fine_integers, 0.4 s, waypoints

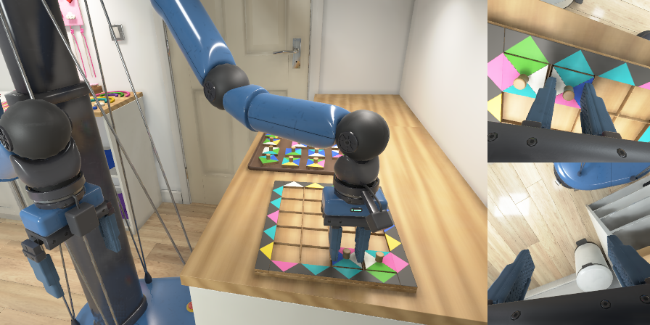R 258 -239 84, 0 0 -100, 0 100 0, 94. L 604 25 29, -1 0 -100, -92 -38 1, 33. Base. Camera 672 -436 430, -46 77 -44, 87 48 -5
25832,-23943,8384,-1,-31413,3,9400,60417,2523,2906,26076,-17420,-38,3316,0,0,0

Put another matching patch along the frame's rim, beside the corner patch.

25837,-23929,8387,-1,-31414,3,9400,60227,2829,4885,26069,-17418,-32,3321,9,-9,-2
